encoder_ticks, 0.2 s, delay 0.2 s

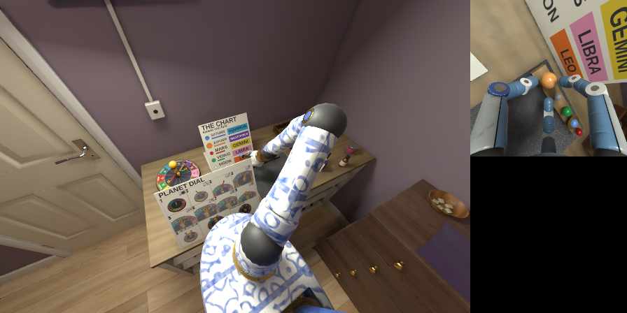R joints 69 44 31 122 -20 -3 34, 465 -261 75, 50 -2 -87, 39 -89 24, 40, tips 0 -28 146, 24 14 146, -24 14 147. Torso joints 587. Base. Camera 7 112 808, 56 -33 -76, -50 -87 0
2832,2546,2398,3436,1820,2017,2430,40,0,-28,146,24,14,146,-24,14,147,587,0,0,2048

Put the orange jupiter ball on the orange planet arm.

2786,2580,2363,3412,1831,1993,2430,40,0,-28,146,25,14,146,-24,14,147,587,0,0,2048
